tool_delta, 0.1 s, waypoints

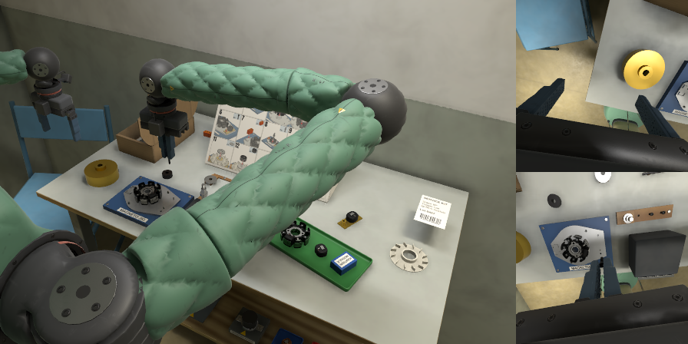R -220 629 930, 0 100 0, 93 0 -38, 7. L -564 667 1089, 0 100 0, 90 0 -43, 110. Base. Camera 818, 1 59 81, 100 -2 0

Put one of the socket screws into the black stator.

R491474506500500454493 L500499501 B500500500
